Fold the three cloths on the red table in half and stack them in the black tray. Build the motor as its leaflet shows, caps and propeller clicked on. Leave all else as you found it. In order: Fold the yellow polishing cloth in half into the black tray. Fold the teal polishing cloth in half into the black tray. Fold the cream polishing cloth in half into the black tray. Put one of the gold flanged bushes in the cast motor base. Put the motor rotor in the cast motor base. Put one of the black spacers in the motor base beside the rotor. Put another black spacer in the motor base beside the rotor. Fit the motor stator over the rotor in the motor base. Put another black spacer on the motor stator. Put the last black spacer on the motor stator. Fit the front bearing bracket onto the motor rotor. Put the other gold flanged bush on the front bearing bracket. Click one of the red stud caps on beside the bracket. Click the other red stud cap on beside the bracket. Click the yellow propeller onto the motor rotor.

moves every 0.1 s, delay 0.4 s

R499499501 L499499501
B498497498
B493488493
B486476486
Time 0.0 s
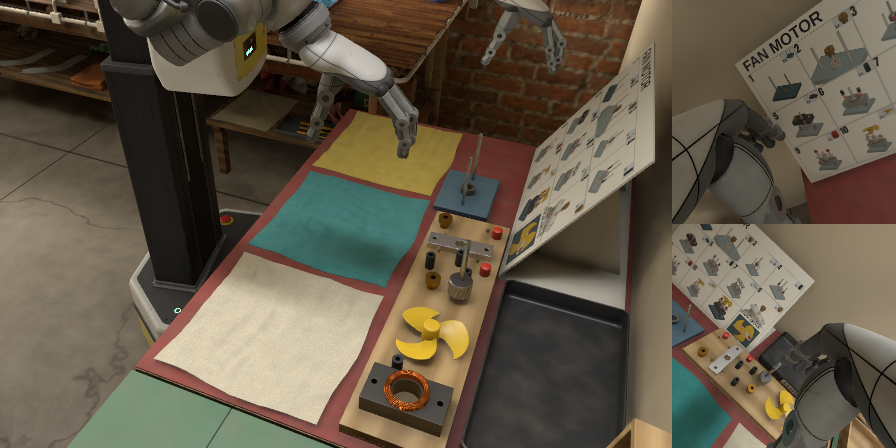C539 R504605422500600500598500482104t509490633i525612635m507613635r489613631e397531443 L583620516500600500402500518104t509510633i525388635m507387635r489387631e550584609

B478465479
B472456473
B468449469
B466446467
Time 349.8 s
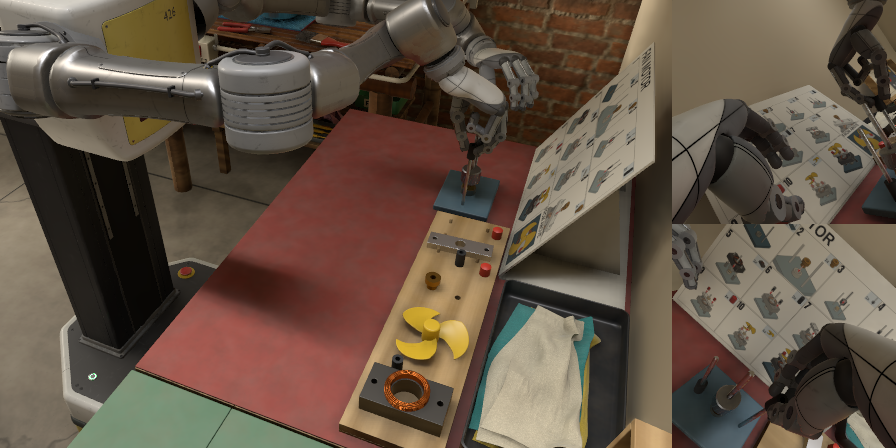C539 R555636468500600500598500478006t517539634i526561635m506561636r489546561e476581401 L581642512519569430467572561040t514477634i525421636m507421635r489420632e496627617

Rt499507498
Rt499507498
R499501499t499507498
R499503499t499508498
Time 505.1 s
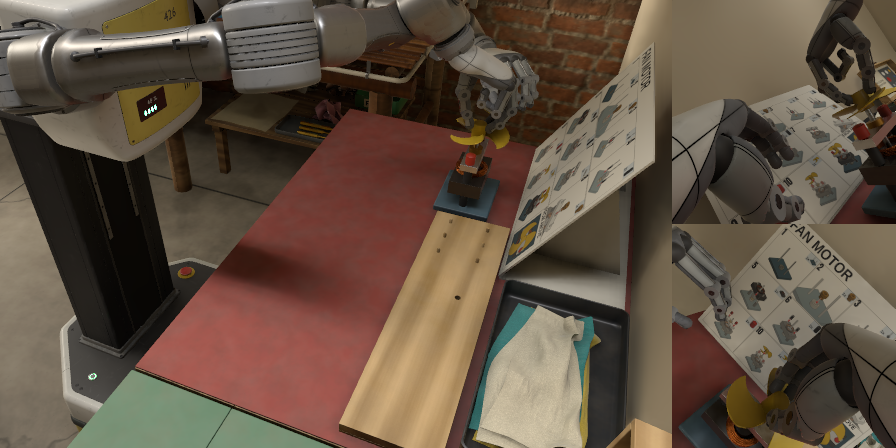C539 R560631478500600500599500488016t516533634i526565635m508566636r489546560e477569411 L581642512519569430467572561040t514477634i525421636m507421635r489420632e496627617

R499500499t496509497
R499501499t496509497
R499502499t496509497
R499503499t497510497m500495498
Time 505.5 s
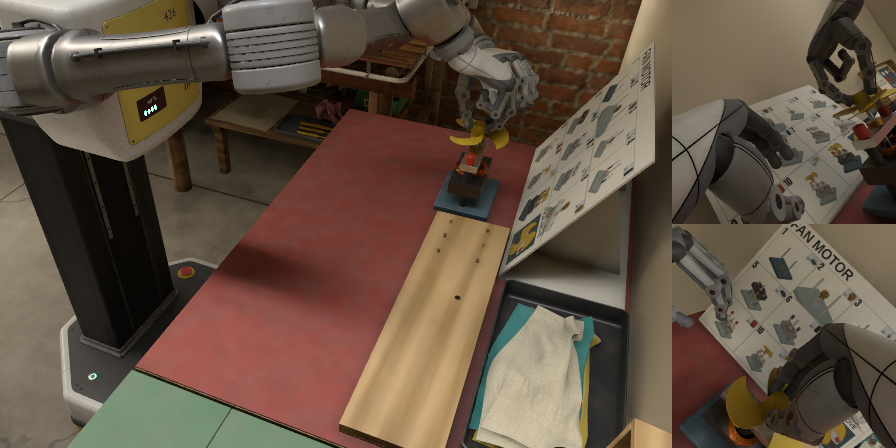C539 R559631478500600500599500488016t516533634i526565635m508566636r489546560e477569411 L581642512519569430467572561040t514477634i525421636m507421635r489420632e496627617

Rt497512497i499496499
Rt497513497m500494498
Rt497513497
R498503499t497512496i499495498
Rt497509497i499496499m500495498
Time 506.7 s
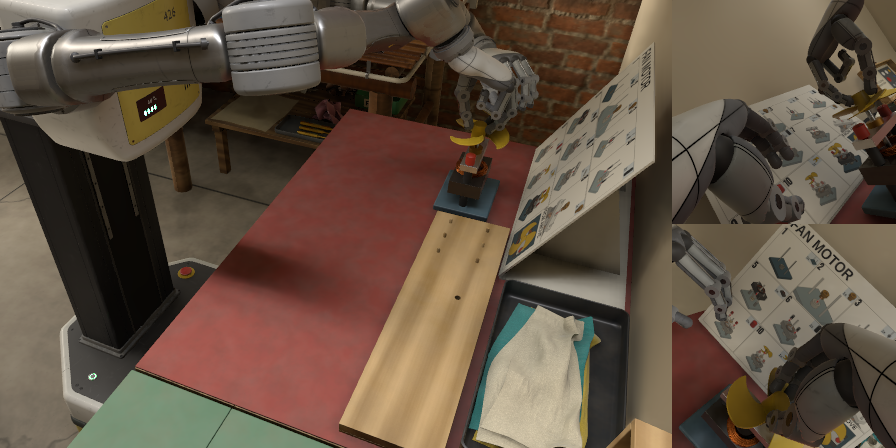C539 R559631478501600500599499488018t515532634i526565635m507566635r489546560e477570411 L581642512519569430467572561040t514477634i525421636m507421635r489420632e496627617

R499492500t500497500r500499506
R499490500t500499500r500499506
R500490499t500501500r500499506
R504492499r500499505
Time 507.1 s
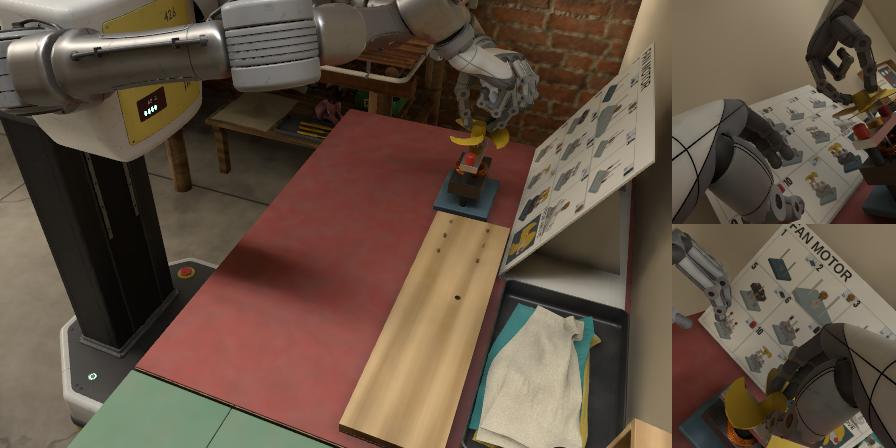C539 R559630478500600500599499488023t515530634i526569635m507569635r489546560e477569411 L581642512519569430467572561040t514477634i525421636m507421635r489420632e496627617

R508494499r500499504
R511497499i499500500
R512499498
R508502498
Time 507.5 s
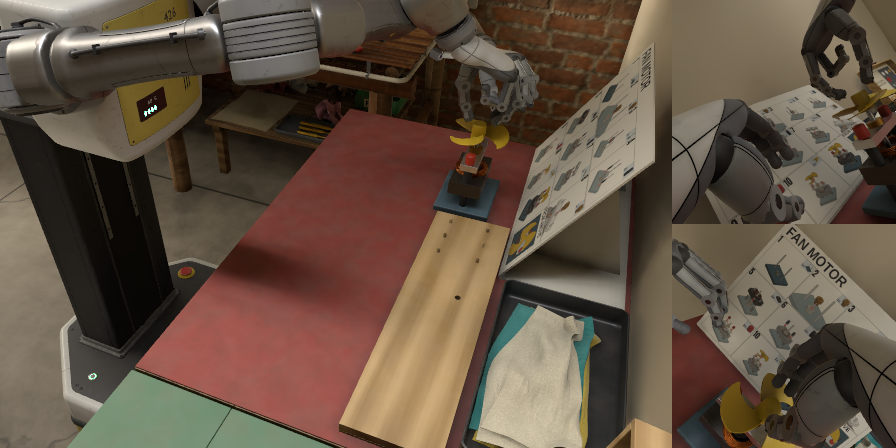C539 R560627478500600500599500488029t515528634i526573635m507573636r489545567e477567412 L581642512519569430467572561040t514477634i525421636m507421635r489420632e496627617

R504502499
hold
R499499499500500500500
hold
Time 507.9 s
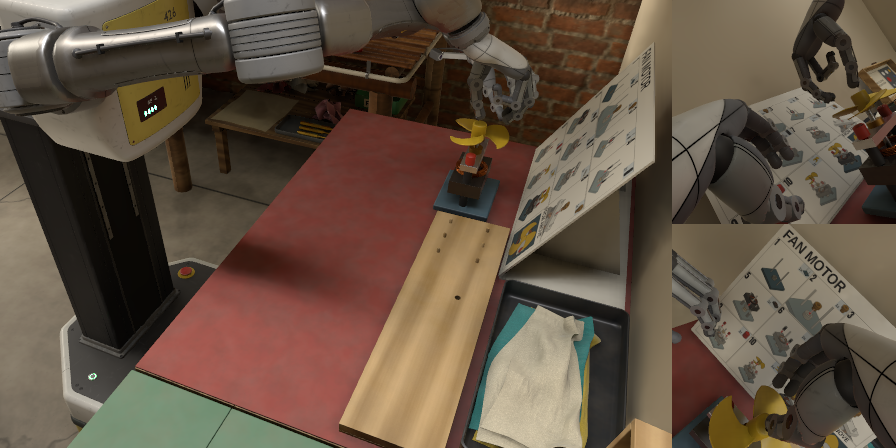C539 R564626478500600500599500488028t515529634i525573635m507573636r489544571e478567414 L581642512519569430467572561040t514477634i525421636m507421635r489420632e496627617

hold
R498500500
R498502500
R499503499
R499503499
R498503499
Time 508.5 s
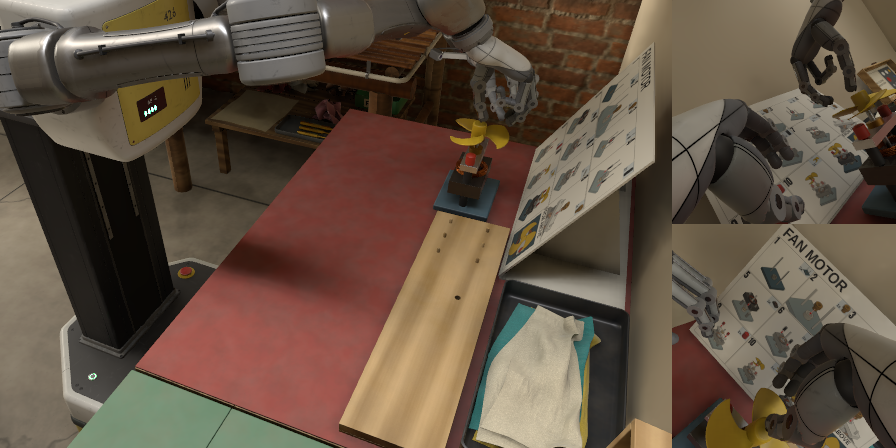C539 R566627478500600500599500488028t515529634i525573635m507573636r489544571e478568415 L581642512519569430467572561040t514477634i525421636m507421635r489420632e496627617

R498504499t500499500
R499505499
R499506499
hold
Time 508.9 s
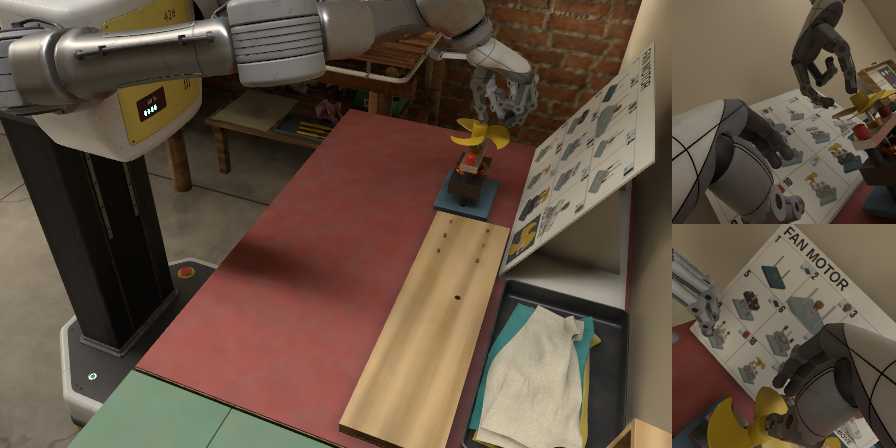C539 R566628478500600500599500488027t515530634i525573635m507573636r489544571e478569415 L581642512519569430467572561040t514477634i525421636m507421635r489420632e496627617

Rt499497501
Rt499496502
hold
R499506499t499495502
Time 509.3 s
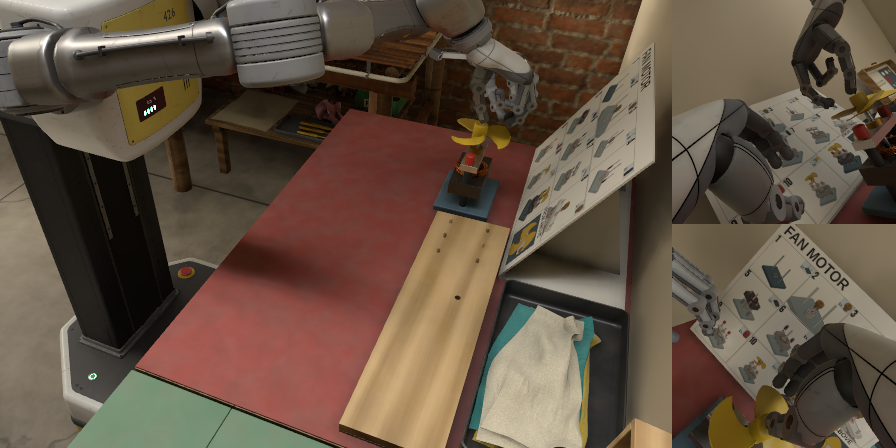C539 R566628478500600500599500488026t515531633i525573635m507573636r489544571e478569415 L581642512519569430467572561040t514477634i525421636m507421635r489420632e496627617

R499507499
R499509499
R498510498
R498511498t499496500
hold
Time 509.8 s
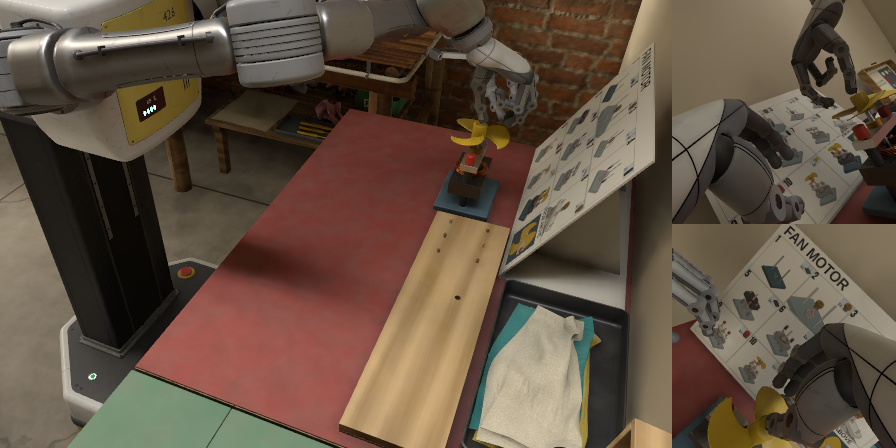C539 R566628478500600500599500488027t515529635i525573635m507573636r489544571e478569415 L581642512519569430467572561040t514477634i525421636m507421635r489420632e496627617

hold
hold
R499509499
hold
